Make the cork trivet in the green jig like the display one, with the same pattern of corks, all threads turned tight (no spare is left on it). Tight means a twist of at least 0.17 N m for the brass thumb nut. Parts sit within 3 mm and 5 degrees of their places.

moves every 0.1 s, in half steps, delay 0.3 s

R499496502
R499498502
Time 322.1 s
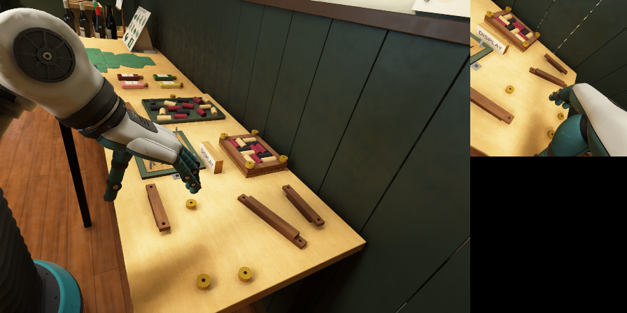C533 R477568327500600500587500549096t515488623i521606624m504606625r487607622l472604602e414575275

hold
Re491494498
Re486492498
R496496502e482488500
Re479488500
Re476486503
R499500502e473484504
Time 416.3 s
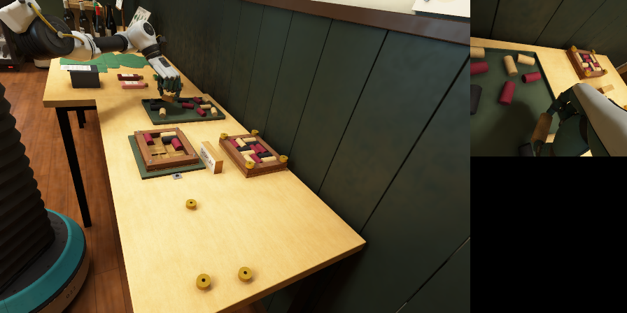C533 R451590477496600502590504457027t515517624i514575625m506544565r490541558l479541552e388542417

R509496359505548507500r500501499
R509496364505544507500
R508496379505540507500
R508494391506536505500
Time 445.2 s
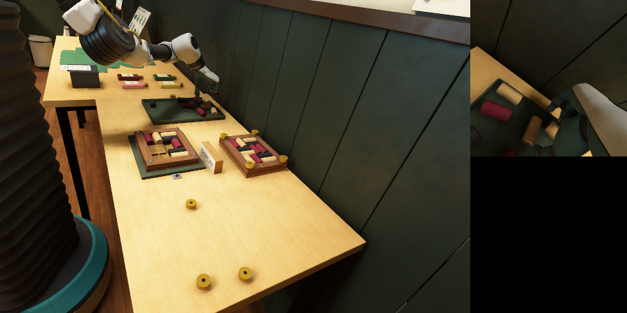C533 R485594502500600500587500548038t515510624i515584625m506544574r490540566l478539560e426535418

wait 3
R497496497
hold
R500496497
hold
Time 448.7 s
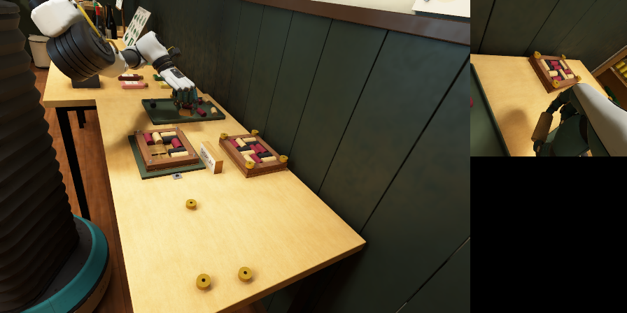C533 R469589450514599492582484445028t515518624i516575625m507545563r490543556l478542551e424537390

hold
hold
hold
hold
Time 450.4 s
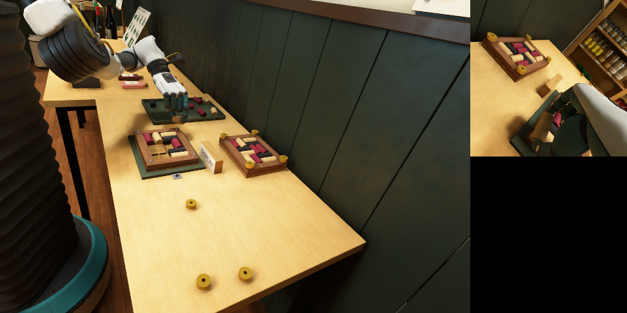C533 R467590436513598486568481429028t517517624i514575625m507545562r490543556l478542551e421537384

B501518436
B500516441
B500513453
R502498501 B500508469
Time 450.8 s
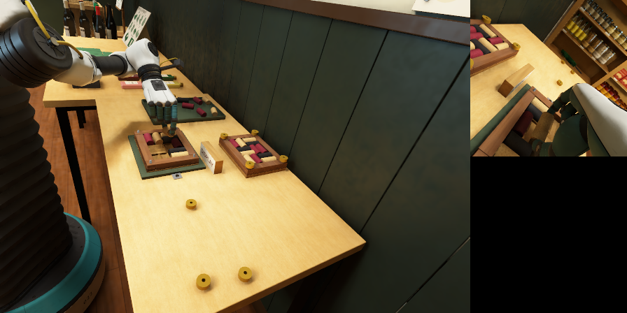C533 R463590414511598484555481419028t517517624i514575625m507545562r490543556l478542551e412537372

Rt499521496 B500504487
hold
hold
hold
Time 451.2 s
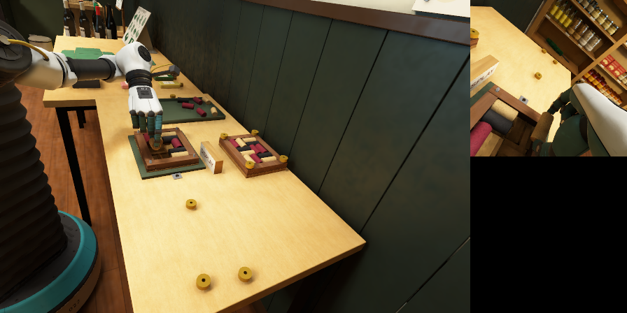C533 R459590398509598483545481413028t516517624i514575625m507545562r490543556l478542551e400537361

hold
hold
R499498504500496500500
R503504505499492502500
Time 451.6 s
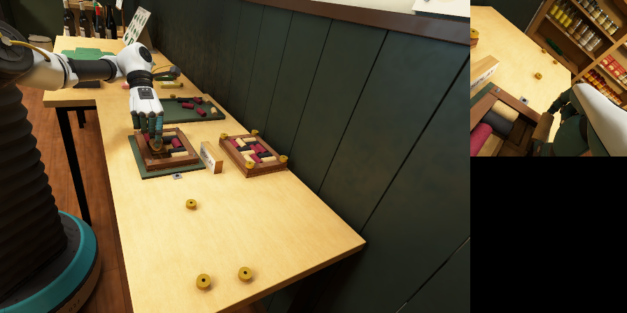C533 R459590398509598483545481413028t514517624i514575625m507545562r490543556l478542551e400537361

R503522505497490500500
R502538504497492500500
R497532503
hold
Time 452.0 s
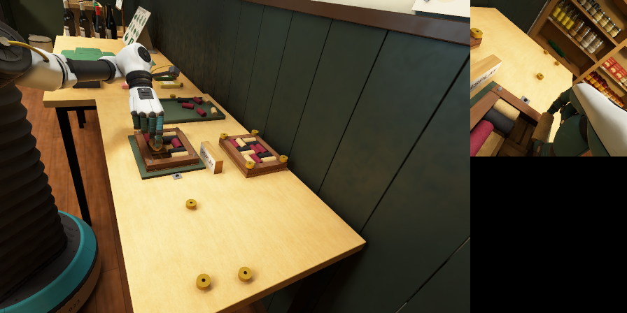C533 R460591399509598483549480415028t514517624i514575625m507545562r490543556l478542551e399538362

R499500502
R499498502
hold
R499498502
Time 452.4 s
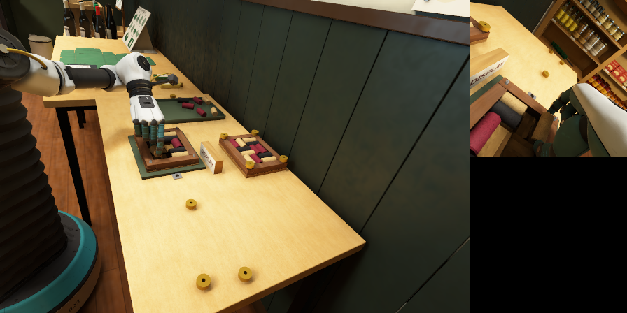C533 R460596399509598482550480416028t515517624i514575625m507545562r490543556l478542551e397540364

R500502500502500501500
R500506500
R500508500
R499508502
R499508502
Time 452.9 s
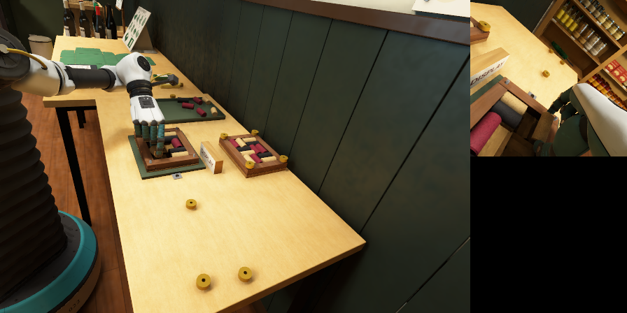C533 R460597399509598483550481416028t515517624i514575625m507545562r490543556l478542551e397540364

hold
hold
hold
Rt500511498i502489498
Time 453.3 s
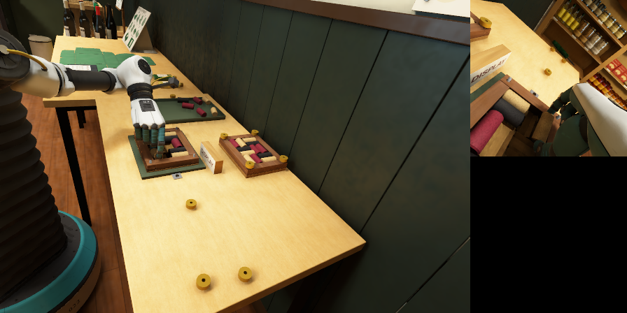C533 R460599399509598483550481416028t514517624i514575625m507545562r490543556l478542551e396540365

Rt499500500i500499500
Rt500498500i500502500
Rt500496500i500504500
Rt500493500i500508500m500499503r500499502l500499501
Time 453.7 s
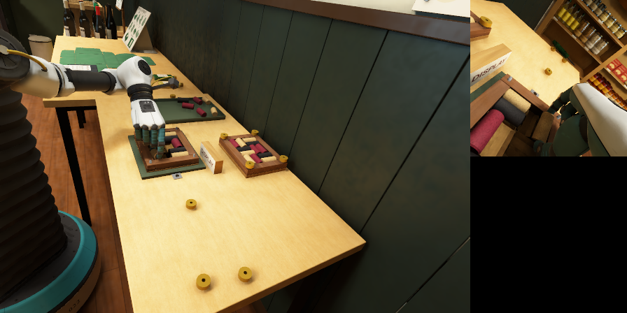C533 R460599399509598483550481416030t514516624i514576625m507545562r490543556l478542551e396540364

Ri501507500m500499506r501497503l501497503
Rt501497500i501504500r500498506l500499504
Ri501500500m500500506r500499504l501499503
R499488502m500500506r500500503l500501504
R499474504m500499505r500500502l501499504
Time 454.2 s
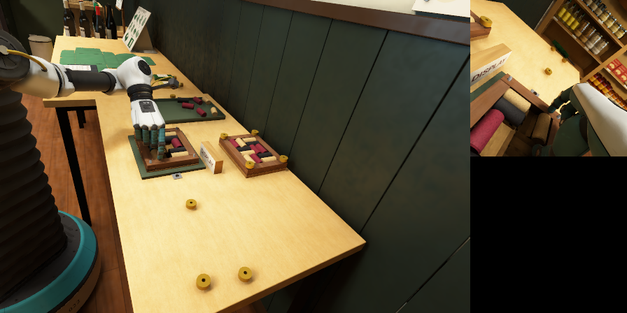C533 R460599399509598483550481416039t514510624i514584625m507544567r490540558l478540553e396540364

R500464518501496498500r500500502l501499504
R501468540503490497500r500500502
R503480571507480495500r500500502
R504490600512472495500r500500502
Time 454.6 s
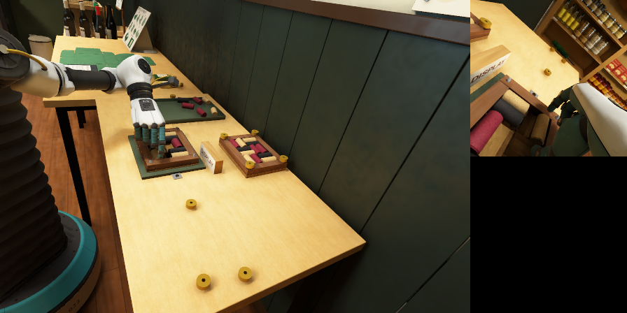C533 R460596399509598483551481416039t515510624i515583625m507544573r490540563l478540558e397540364

R505496622515466494500r500500502
R506496630515464494500
R507498629514462496500
R508498627514462496500
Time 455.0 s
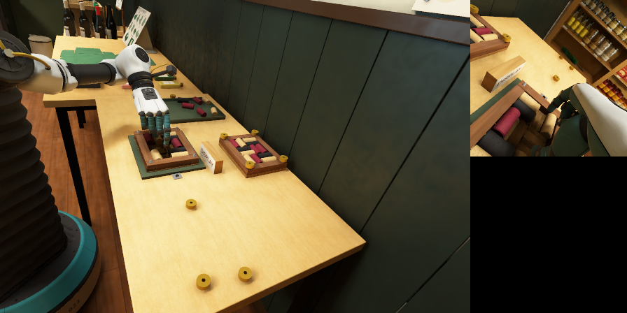C533 R461593414514599491562484423039t515510624i515583625m507543574r490540565l479539559e393545374

R508498627515462497500
R507496626515462497500
R508496624517462499500
R508498627517462499500
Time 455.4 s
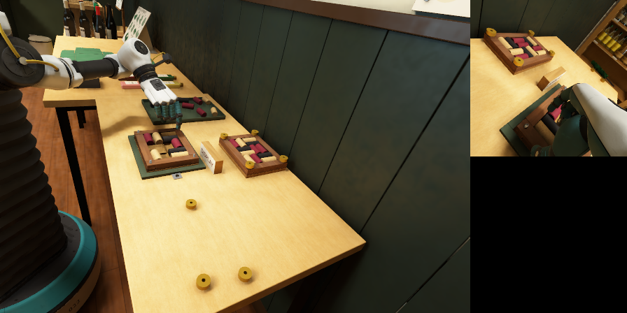C533 R463593440517599504579489440039t515510624i515583625m507543574r490540566l479539559e388548389

R508498627517462501500
R508498627517462501500
R510498626516460503500
R511498627517460504500
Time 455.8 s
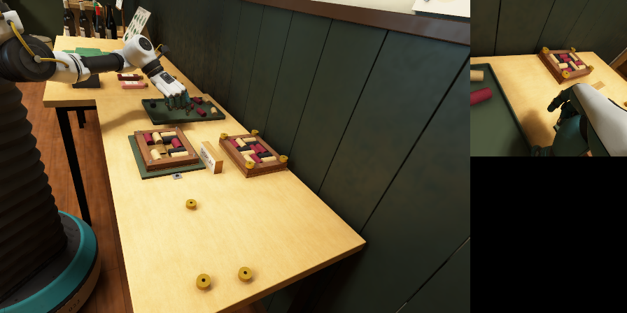C533 R465593466515597518592493461039t515510624i515583625m507543574r490540566l479539559e387548403

R508500606515468504500
R505504575510478503500
R502510538506488502500
R500514516
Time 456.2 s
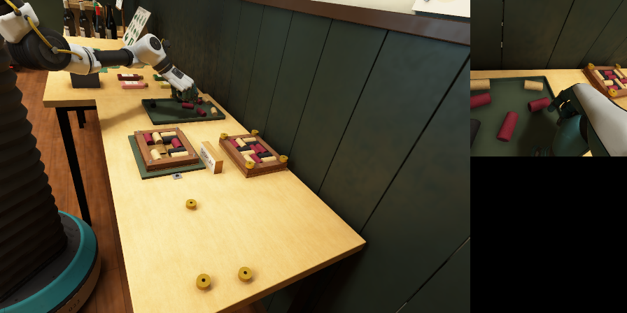C533 R466593491506595531599499486039t515510624i515583625m507543574r490540566l479539559e390543417

R499512502
R497506497
hold
hold
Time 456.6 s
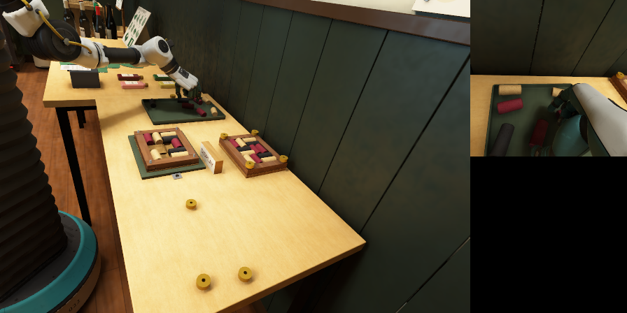C533 R467595499502594534600500494039t515510624i515583625m507543574r490540566l479539559e391541421

hold
hold
hold
R497496497
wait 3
R497514497500496500500t500512500i500489500
R497530497500494497500t500505500i500495500
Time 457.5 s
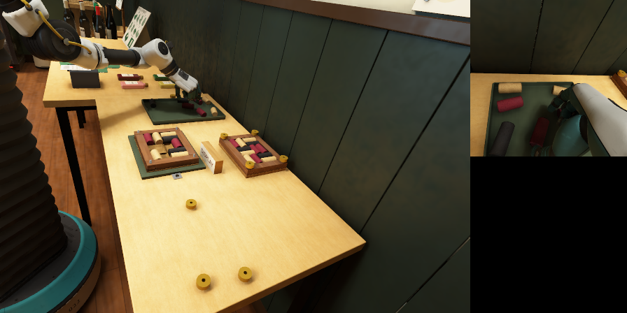C533 R467596499502594534600500494039t515510624i515583625m507543574r490540566l479539559e391541421

R497528497i500497500
R497512500t500503500i500495500
Rt500505499i501493499
R498498499t500509499i501489498m500500498r500501498l500501498
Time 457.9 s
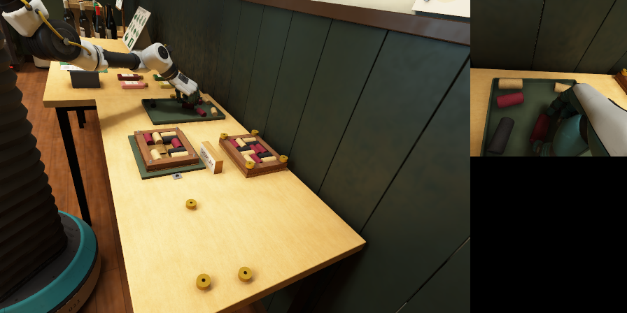C533 R467600499502594534600499496029t515516624i515577625m507543574r490540566l479539559e391541421

Rt500511499i501488498m500500497r500500497l500500497
R498494499t501512498m500500497
R498474499t501513498i501488498m500500497r500500497l500500498
R497454497t501514498i502486498m500500497r500500497l501501498
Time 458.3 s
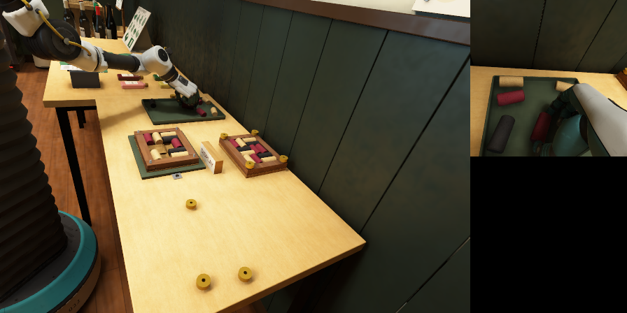C533 R467601499502594534600499496028t515516624i515575625m507543573r490540565l479539558e391541422

R496440489500504500500t501515498i502485498m500500497l501501498
R495444472497508500500t501516497i502484497m500500497r500501497l501501498
R496458434491520498500t501517497i501483496m500500497l500500498
R495478397488534495500t501519497i502482496r500501498l500500498
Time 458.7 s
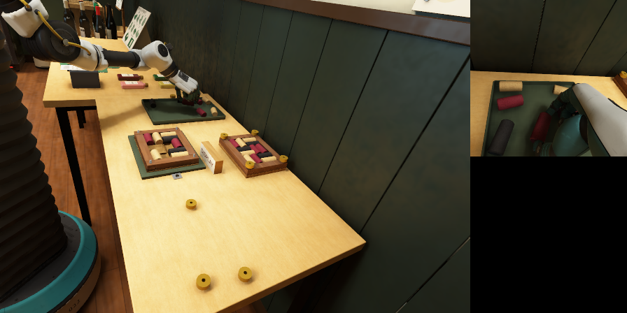C533 R467595498502594534600499496027t515517624i515575625m507543568r490540561l479540555e390542419

R495492373485542496500t501520496i502481495m500501498r500501498l500501498
R494496370485544496500
R496496371484542497500
R496496371486544498500i502480496m500501498r499501498l500501499
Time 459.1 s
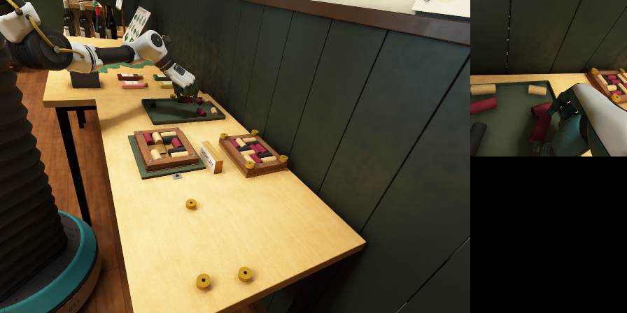C533 R466590480510596527597497476027t515517624i515574625m507544565r490541558l479540553e389546408

R496496371484544500500
R496498371483542501500
R497498370483542501500
R497498370483542501500
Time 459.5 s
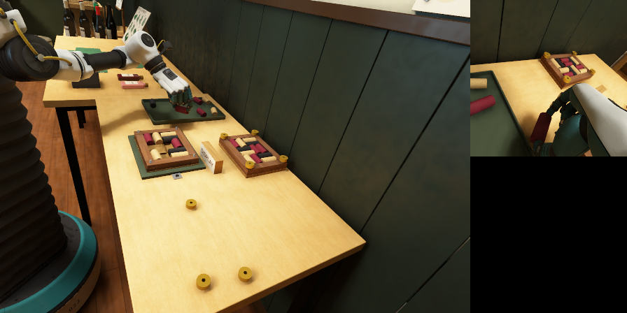C533 R466590458517597515588492453028t515517624i515574625m507545564r490542557l478542552e389548398

R499498371483544504500
R500498369485544506500
R500498372485542506500
R499500377484540507500
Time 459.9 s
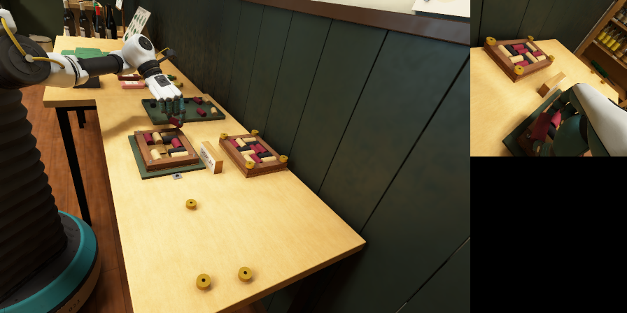C533 R466590431518598500572487431028t515517624i514574625m507545563r490542556l478542551e392546384

R499506405488530505500
R499514442493520505500
R499524473
R499530492499504502500
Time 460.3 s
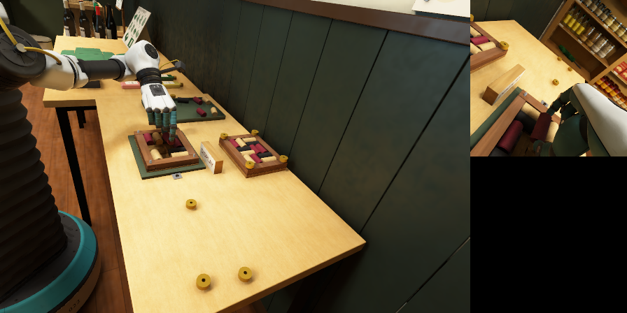C533 R466590406511598486551482416028t515517624i514574625m507545563r490542556l478542551e400540370

R498522499
hold
hold
R497502503499498502500
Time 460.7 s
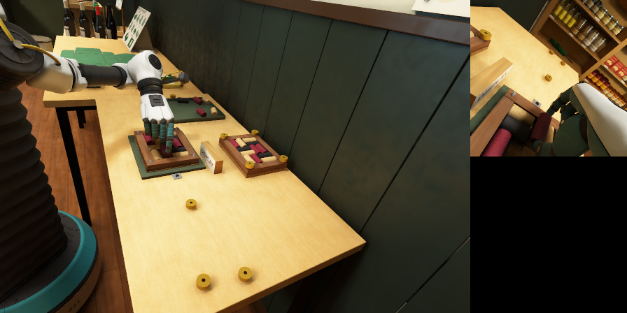C533 R466596401509598484546482413028t515517624i514574625m507545563r490542556l478542551e401539368

R496506505499496502500
R496510505
R495514503
R496516502
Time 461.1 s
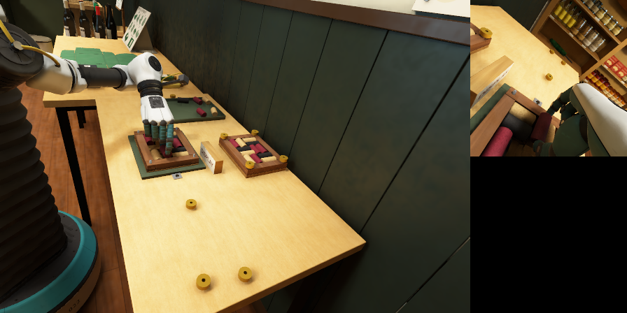C533 R466596401509598483546481413028t515517624i514574625m507545563r490542556l478542551e401539368

R497518500
hold
hold
hold
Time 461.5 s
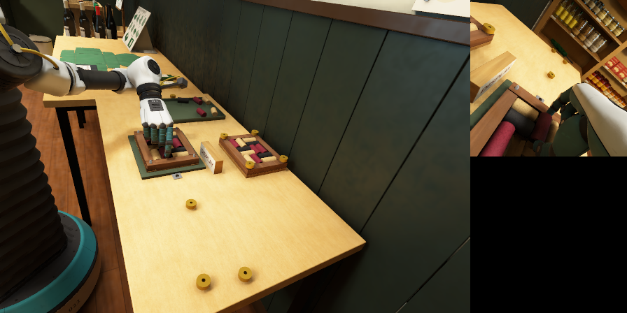C533 R465599401509598483547481414028t515517624i514574625m507545563r490542556l478542551e399541369

Rt500510498i501490498
Rt499500500i499500500
Rt500498500i500502500
Rt500496500i500504500
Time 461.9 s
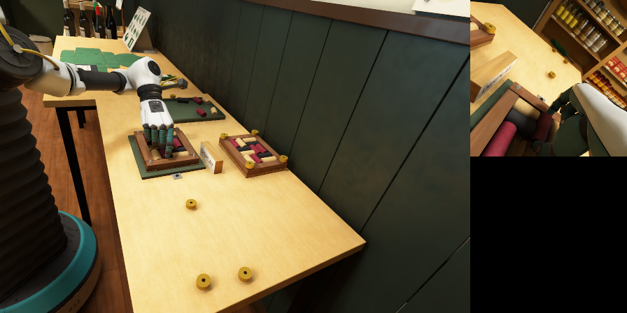C533 R465599401509598483547481414028t515517624i514574625m507545563r490542556l478542551e399541369

Rt501493500i501509500m500499503r500499502l500499501
Rm500499507r501497503l501498505
Rt500497500i501505500m500498507r500499506l500499503
Ri501500500m500499507r500499504l501499505
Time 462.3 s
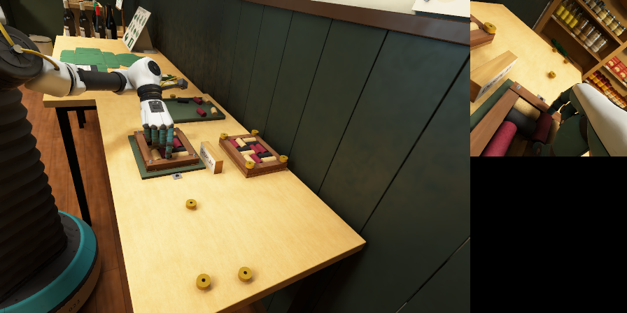C533 R465599401509598483547481414035t515512624i514579625m507545563r490542556l478542551e399541369

R499484502t499501500m500500505r500500503l500499504
R497464503t500501500i500499500r500500502
R505452509500494500500r500500502l500499502
R515456520503486503500r500500502
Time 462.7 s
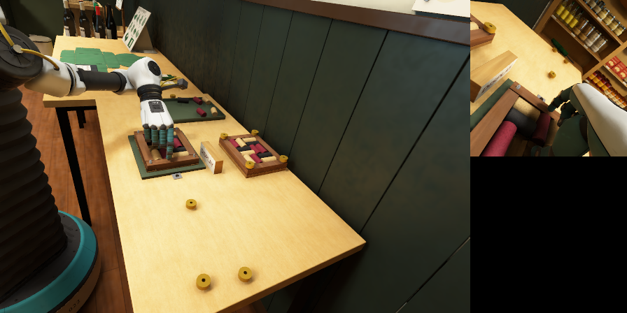C533 R465598401509598483547481414039t515509624i515583625m507543572r490540562l479540557e399540369

R535468542508472506500r500500502l501500501
R554482569514456512500r500500502
R572492589517446514500
R576496596516442516500
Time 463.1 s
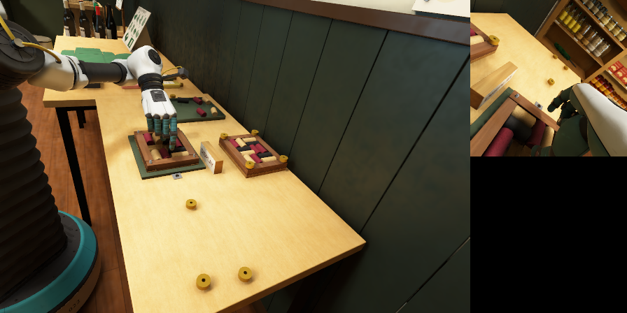C533 R468591405508599486556484418039t515510624i515583625m507544574r490540564l479539559e403537367

R562496576512452513500
R532496543508472506500
hold
hold
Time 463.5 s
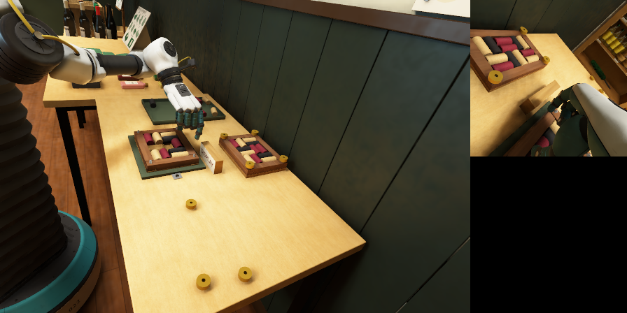C533 R482590422501600498582498442039t515510624i515583625m507544574r490540566l479539559e410535374

hold
hold
hold
R500498503
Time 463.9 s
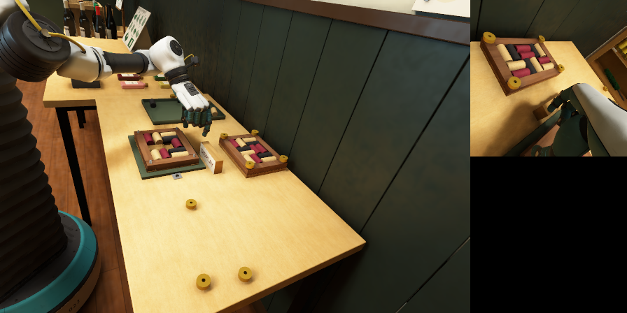C533 R483590423500600499584500446039t515510624i515583625m507544574r490540566l479539559e410535374

hold
hold
R499498502
hold
hold
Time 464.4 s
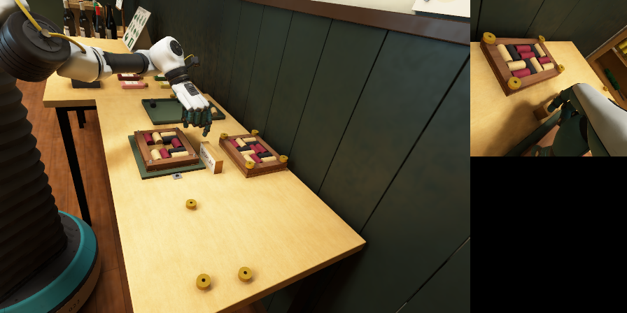C533 R483590424500600499584500446039t515510624i515583625m507544574r490540566l479539559e410535375

hold
B499498506
B498495517
B497492530
R500498500 B497489541
B496486552
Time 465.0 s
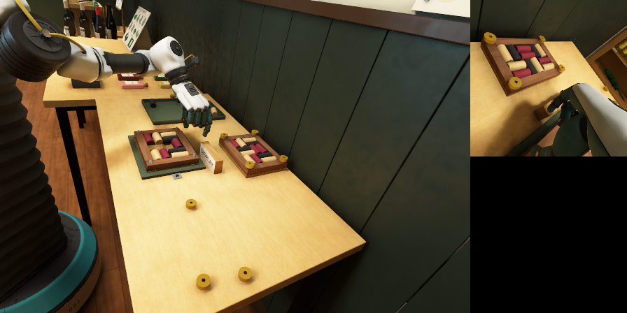C533 R483590425500600499585500447039t515510624i515583625m507544574r490540566l479539559e411535376

B495484561
B494482568
B493480573
B493479576
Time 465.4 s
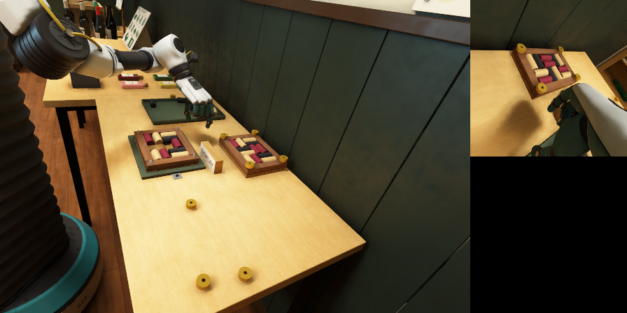C533 R484590440500600500590500456039t515510624i515583625m507544574r490540566l479539559e417535383

B494479577
B494479577
B494480574
B494481570
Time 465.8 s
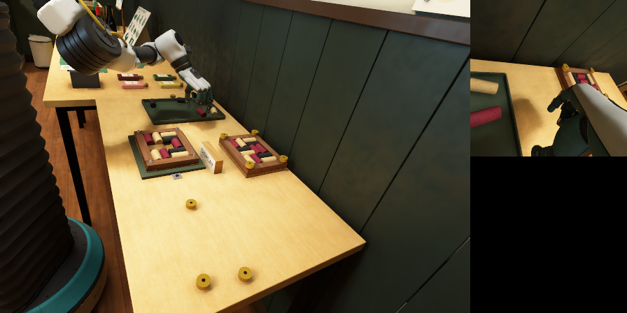C533 R478590473500600500598500479039t515510624i515583625m507544574r490540566l479539559e428535404

B495484563
B495486554
B496488544
B497491533
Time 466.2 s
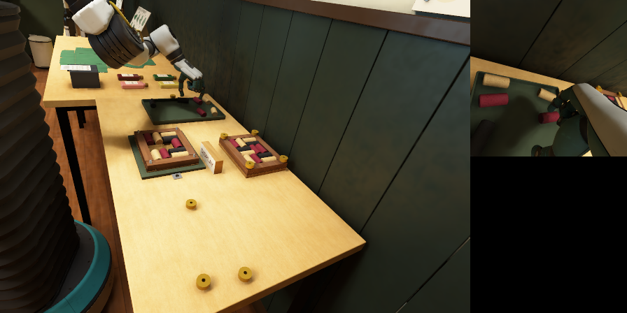C533 R467590501500600500600500501039t515510624i515583625m507544574r490540566l479539559e433535422

B498494523
hold
hold
hold
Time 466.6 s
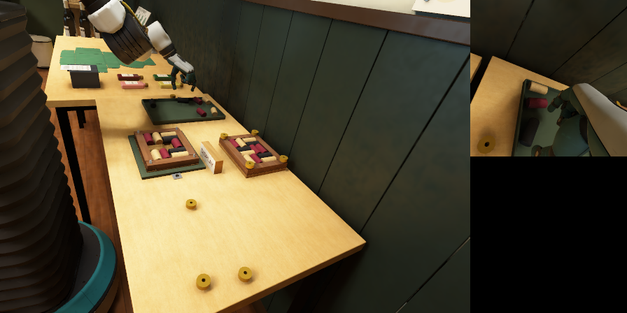C533 R458590516500600500599500513039t515510624i515583625m507544574r490540566l479539559e434535431

hold
hold
hold
hold
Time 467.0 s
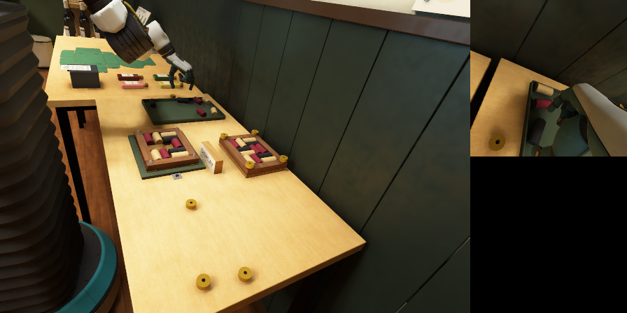C533 R457590516501600500599499514039t515510624i515583625m507544574r490540566l479539559e434535431

hold
hold
R507518488500502500500
R514538480
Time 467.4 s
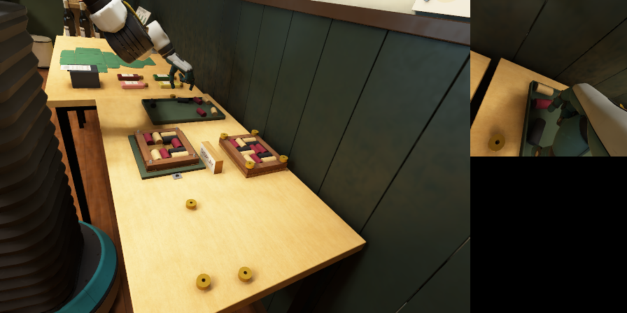C533 R457590516500600500599500514039t515510624i515583625m507544574r490540566l479539559e434535431

R511534481500502500500
R505512491
hold
hold
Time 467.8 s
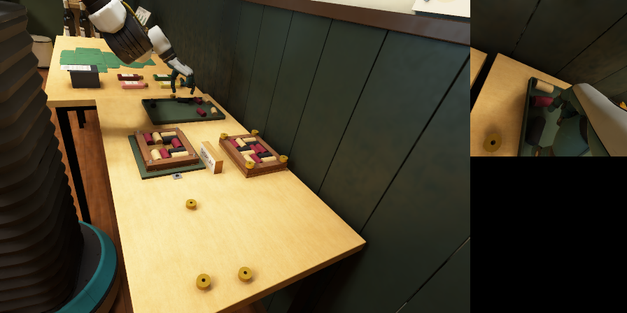C533 R459596514500600500599500513039t515510624i515583625m507544574r490540566l479539559e434536430

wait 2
R497516500t500506500i500494500
R497532500500502500500t500502500i500498500
R496530499t500508500i500492500m500500499r500500499l500500499
R497512500t500504500i500495500m500500501r500500501l500500501
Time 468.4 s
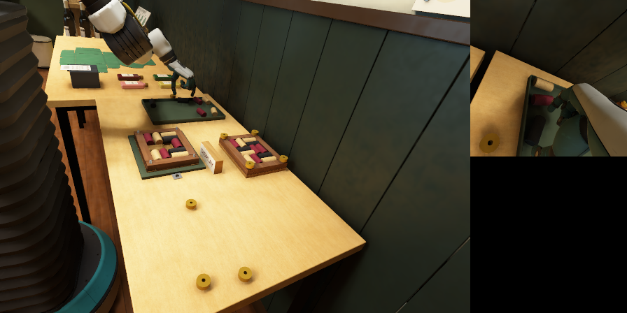C533 R459596514500600500599500513039t515510624i515583625m507544574r490540566l479539559e434536429

Ri500495500l500500501
Rr500500501
Rt501509499i501490498m500500498r500501498l500500498
R497494500t501517497i502482496m500500497r500500497
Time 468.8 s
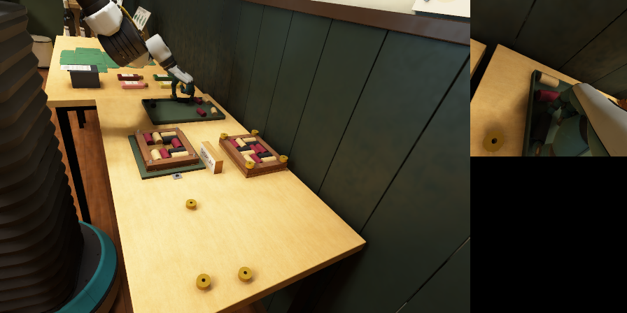C533 R459601514500600500599500512029t515516624i515577626m507544574r490540566l479539560e431538430

R497472500t501520496i502480495m500500497r500500497l501500497
R497448497500498500500t501521496i502480496m500500497r500500497l501501497
R489438488500494503500m500500497r500500497
R475446474499488504500m500500497r500500497l500500498
